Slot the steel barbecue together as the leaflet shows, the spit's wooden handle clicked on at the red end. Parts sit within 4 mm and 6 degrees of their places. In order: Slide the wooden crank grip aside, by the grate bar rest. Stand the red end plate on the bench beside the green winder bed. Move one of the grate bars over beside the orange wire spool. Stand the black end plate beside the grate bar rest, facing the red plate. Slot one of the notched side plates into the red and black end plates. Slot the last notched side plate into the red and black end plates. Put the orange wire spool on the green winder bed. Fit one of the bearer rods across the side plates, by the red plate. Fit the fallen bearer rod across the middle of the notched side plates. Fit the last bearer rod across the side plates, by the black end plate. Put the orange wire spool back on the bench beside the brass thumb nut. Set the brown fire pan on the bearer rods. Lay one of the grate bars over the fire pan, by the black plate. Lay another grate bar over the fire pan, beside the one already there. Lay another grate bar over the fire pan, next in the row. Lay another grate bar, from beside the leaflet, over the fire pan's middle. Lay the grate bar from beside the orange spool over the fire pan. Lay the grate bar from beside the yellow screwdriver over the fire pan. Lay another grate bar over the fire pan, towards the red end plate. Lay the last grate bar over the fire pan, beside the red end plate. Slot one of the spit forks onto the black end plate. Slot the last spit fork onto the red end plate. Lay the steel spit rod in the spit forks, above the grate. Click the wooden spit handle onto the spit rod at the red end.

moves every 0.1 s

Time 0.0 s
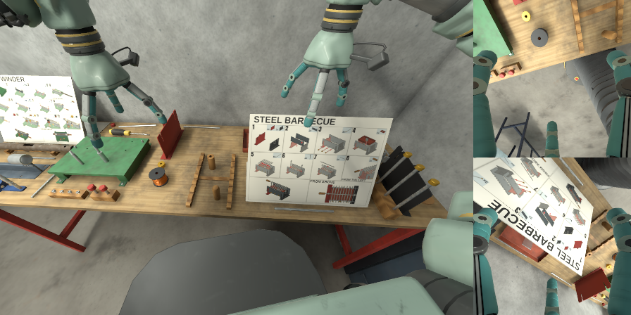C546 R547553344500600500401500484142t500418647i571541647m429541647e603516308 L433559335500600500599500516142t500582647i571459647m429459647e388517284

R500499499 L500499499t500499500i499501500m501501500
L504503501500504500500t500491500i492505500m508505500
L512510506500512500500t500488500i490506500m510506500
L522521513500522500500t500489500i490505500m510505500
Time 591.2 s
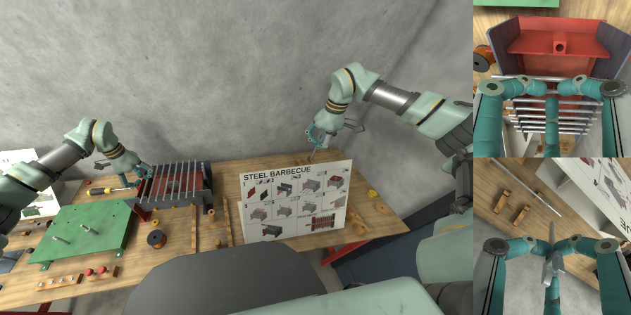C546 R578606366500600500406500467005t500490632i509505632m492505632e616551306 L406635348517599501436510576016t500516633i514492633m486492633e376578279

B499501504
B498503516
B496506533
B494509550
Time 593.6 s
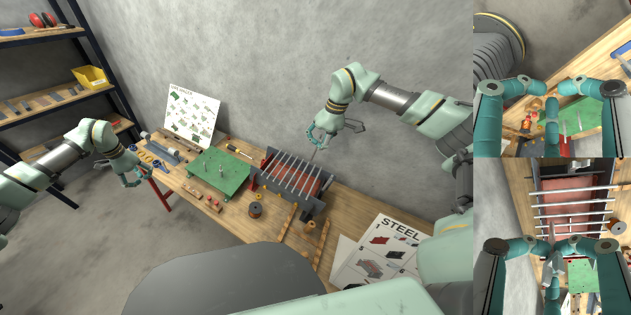C546 R578606366501600500406500467005t500490632i509505632m492505632e618551306 L407635347517599501436510576016t500516633i514492633m486492633e377578278

hold
Rt500516488i477488476m521486477
hold
hold
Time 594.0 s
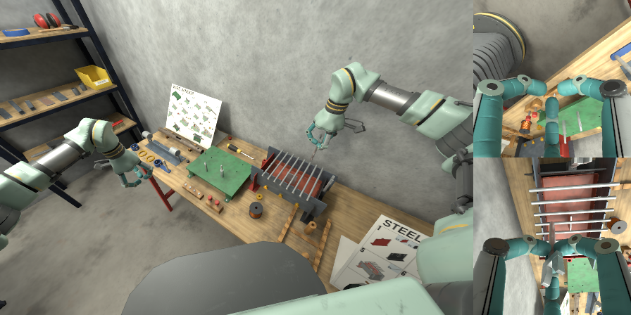C546 R578606366500600500406500467005t500490632i509505632m492505632e616551306 L406635348517599501436510576016t500516633i514492633m486492633e376578278

hold
hold
hold
hold
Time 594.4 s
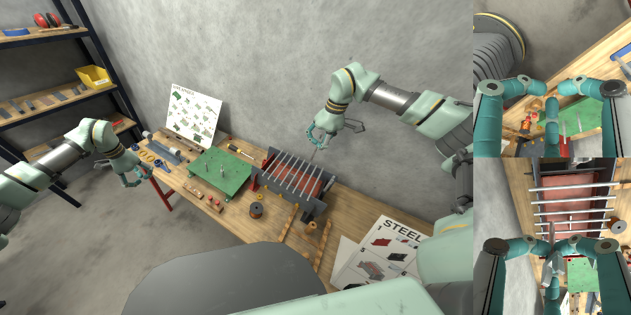C546 R578606366500600500406500467005t500490632i509505632m492505632e617551306 L407635348517599501436510576016t500516633i514492633m486492633e377578279

R499498500500501500500
R492498506500504500500
R482497515500509500500
R470496526500515500500
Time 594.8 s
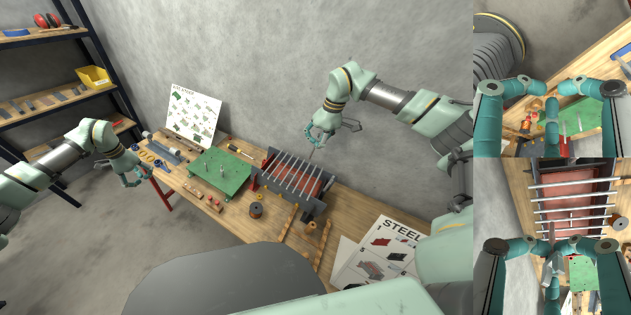C546 R576606368500600500404500471005t500490632i509505632m492505632e614551309 L406635348517599501436510576016t500516633i514492633m486492633e376578279

R461495535500519500500
R455497537500523500500
R452500534501525500500
R450508524501528500500
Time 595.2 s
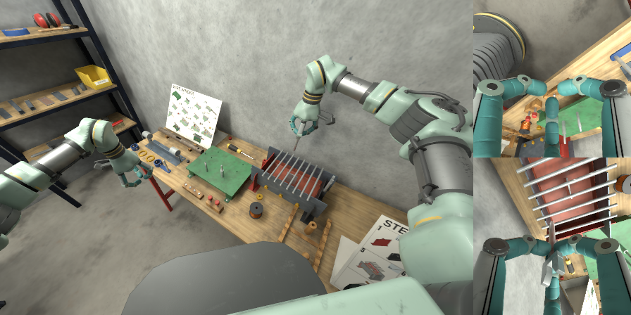C546 R562606381500600499400500497005t500490632i509505632m492505632e598551320 L407635348517599501436510576016t500516633i514492633m486492633e377578278

R449516514501530500500
R449525502500531500500
R452529495500531500500
R459528492500527500500
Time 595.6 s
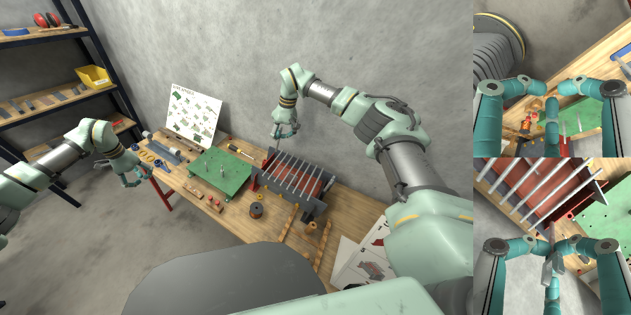C546 R544613384500600499406501533005t500490632i509505632m492505632e585558327 L407635347517599501436510576016t500516633i514492633m486492633e377578278

R468522492501521500500
R481512495501512500500
R492505496
hold
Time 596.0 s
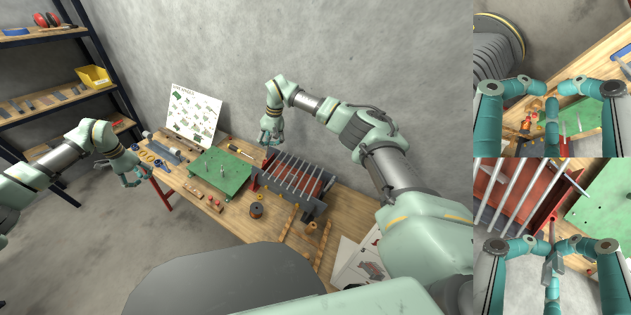C546 R535620383501600500414501550005t500490632i509505632m492505632e580563328 L407635347517599501436510576016t500516633i514492633m486492633e377578278

R501498498500500501500
hold
R501500499
R502507498501499501500
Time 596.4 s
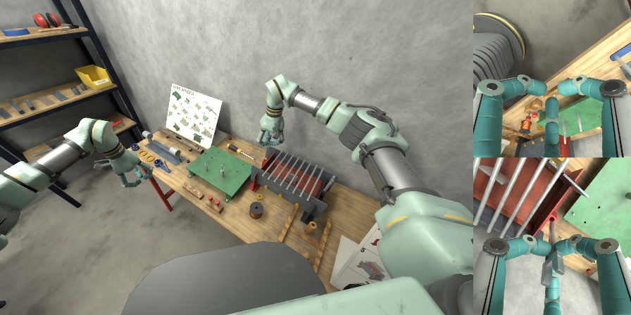C546 R535620383500600499414500550005t500490632i509505632m492505632e580563328 L407635347517599501436510576016t500516633i514492633m486492633e376578278

R502513498501498501500
R502515498501498501500
R502511498
R501508498
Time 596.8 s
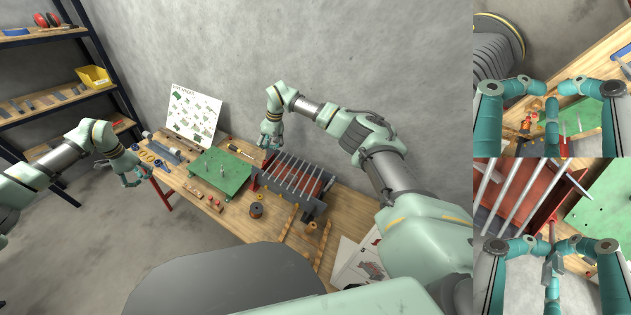C546 R535625382499600500413499549005t500490632i509505632m492505632e581566327 L407635347517599501436510576016t500516633i514492633m486492633e377578278

R501507498
hold
hold
hold
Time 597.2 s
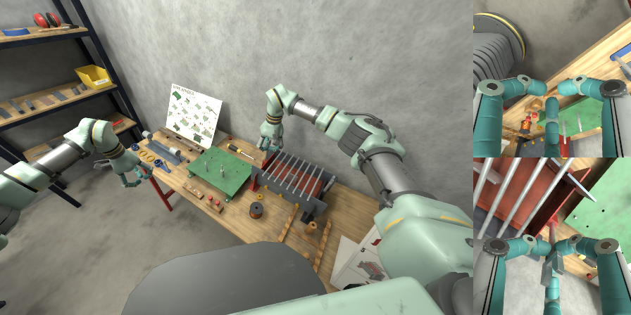C546 R535627382499600500413499549005t500490632i509505632m492505632e581568327 L407635347517599501436510576016t500516633i514492633m486492633e377578278

hold
hold
hold
R502499499
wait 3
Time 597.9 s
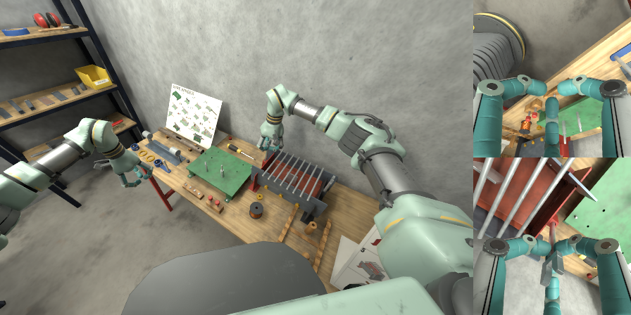C546 R536627383499600500413499549005t500490632i509505632m492505632e581568327 L407635347517599501436510576016t500516633i514492633m486492633e377578278

R501505498
R501511498
R501516498
R500516498
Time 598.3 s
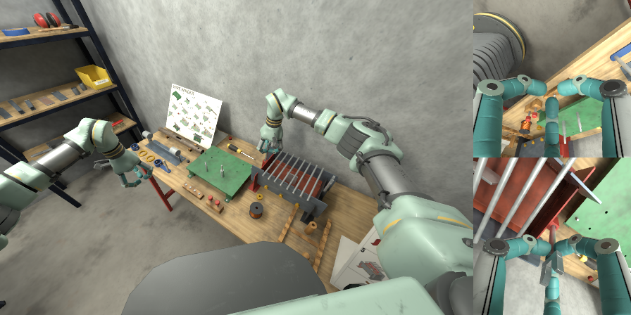C546 R536631382499600500413499549005t500490632i509505632m492505632e581570327 L407635347517599501436510576016t500516633i514492633m486492633e377578278

R500514498
R501511498
R501508498
R501505499
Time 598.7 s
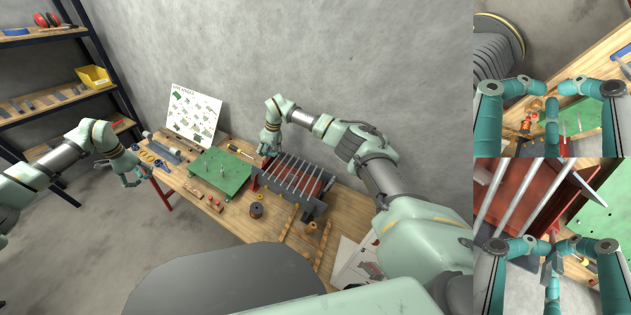C546 R536635382499600500413499549005t500490632i509506632m491505632e581573326 L407635347517599501436510576016t500516633i514492633m486492633e377578278

R501504498
hold
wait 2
Lm499500500
Lt500508506i507496506m493496506
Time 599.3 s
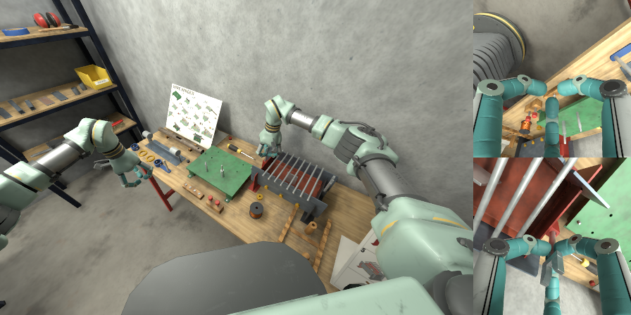C546 R536636382499600501413499549005t500490632i509506632m491505632e580573326 L407635347517599501436510576017t500516633i514492633m486492633e377578278

Lt500523513i524486515m476486515
Lt500548516i543475516m457475516
Rt501515489m522487477 Lt500553508i544474508m456474508
Lt500539501i536479500m464479499
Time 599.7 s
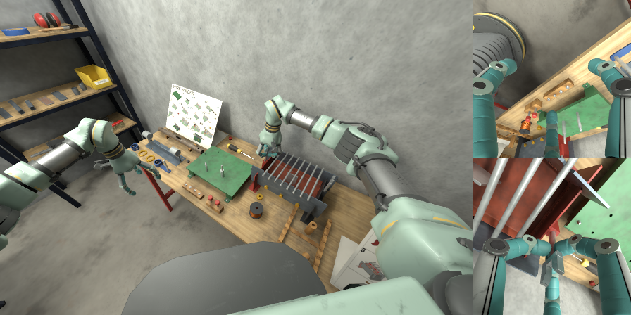C546 R536636382499600501413499549005t500490632i509506632m492505632e580573326 L407635347517599501436510576117t500568650i557467650m443467650e377578278

Lt500522496i520489496
hold
hold
hold
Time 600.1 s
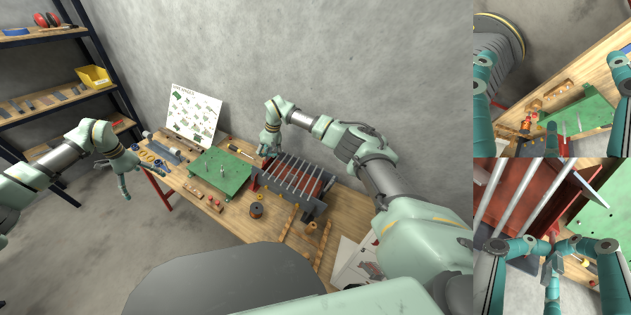C546 R536636382499600501413499549005t500490632i509506632m492505632e580573326 L407635347517599501436510576142t500582646i571459646m429459647e377578278

hold
Rt500511493i482491484m517490485 Lt500493500i495503500m504503499
Rt500503498i494497496m506497496 Lt500487500i489506500m510506499
Rt500499500i501500500m499500500 Lt500488500i489506500
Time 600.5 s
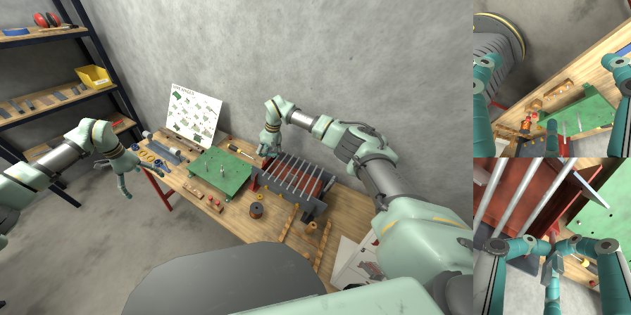C546 R536636382499600500413499549005t500490632i509506632m492506632e580573326 L407635347517599501436510576130t500573647i563464647m437463647e377578278

Rt500497500i502501500m498501500 Lt500491500i490505500m510505500
Rt500496500i503502500m497501500 Lt500494500i490506500m511506500
Rt500495500i504502500m496502500 Lt500495500i490506500m511506500
Rt500488501i512507500m487507500 Lt500495500i490506500m510506500
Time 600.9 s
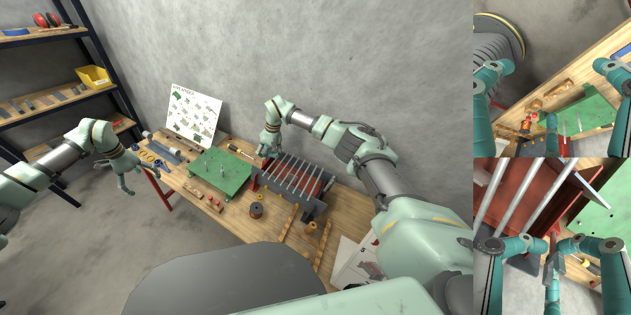C546 R536637382499600500413499549014t500484632i513508632m488507632e580573326 L407635347517599501436510576106t500564647i551470647m449470646e377578278

Rt500489501i510506500m489506500 Lt500494500i490506500m510506500
Rt500492500 Lt500493500i490506500m511506500
Lt500492500i490506500m510506500
Lt500491500i490506500m510506500
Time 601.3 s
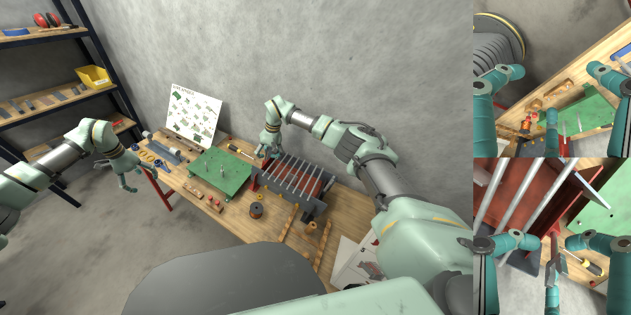C546 R536637382499600500413499549035t500475632i522513632m478513632e580573326 L407635347517599501436510576082t500555647i540477647m460477647e377578278

Lt500491500i489506500m510506500
Lt500491500i489506500m510506500
Lt500489500i491505500m509506500
Lt500488500i495503500m504503500
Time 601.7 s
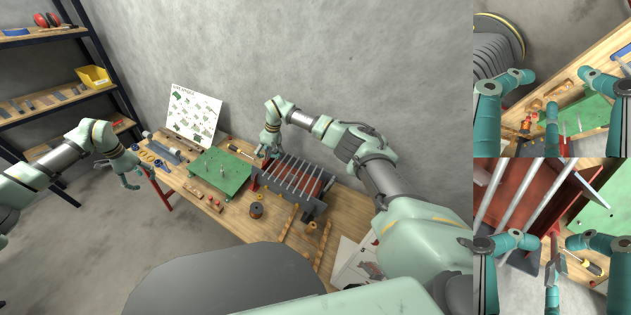C546 R536637382499600500413499549036t500474632i522513632m478513632e580573326 L407635347517599501436510576057t500543647i528484647m471484647e377578278

Lt500488500i497502500m504502500
Lt500494500m501500500
Lt500490497i485508495m515509495
Lt500496500i499500500m501501500
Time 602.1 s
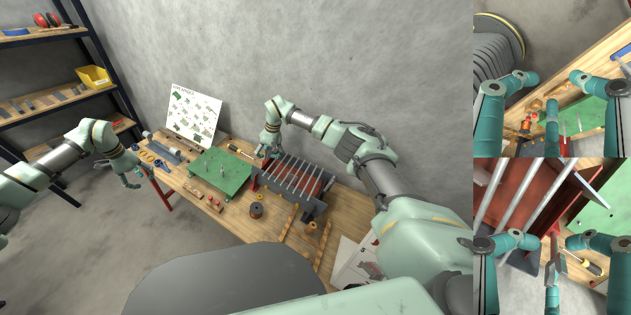C546 R536637382499600500413499549036t500474632i522513632m478513632e580573326 L407635347517599501436510576037t500531645i521488645m479488645e377578278

Lt500491497i490506496m510506496
Lt500500501i507496502m494496502
hold
hold
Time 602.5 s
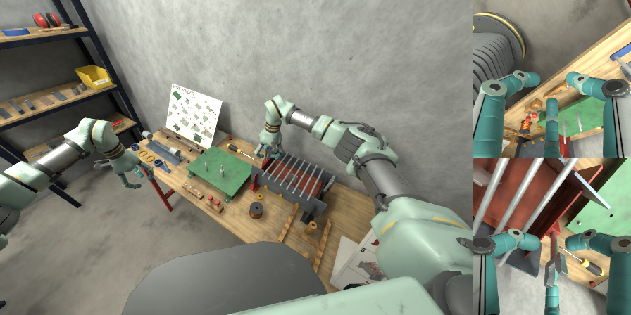C546 R536637382499600500413499549036t500474632i522513632m478513632e580573326 L407635347517599501436510576041t500529646i524486646m476486646e377578278

Lt500501501
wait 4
R501497499 L502499498500502500500
R501493499 L505500494501508500500
R501487499 L510501489501516501500
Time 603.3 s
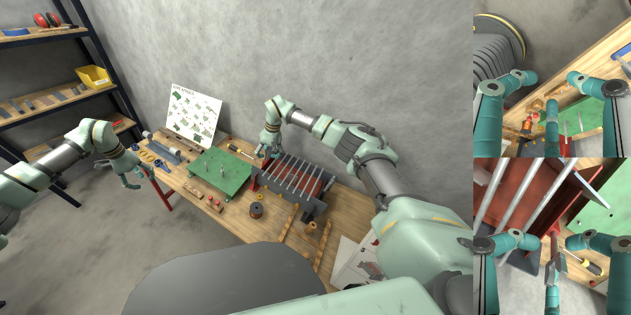C546 R536636382499600500413499549036t500474632i522513632m478513632e580573326 L407635347517599501438510578044t500530647i526485647m474485646e377578278

R501480498 L516502483502526502500
R500474498 L520503479503534502500
R501469498 L523503476504538502500
R501468499 L523504475503539501500
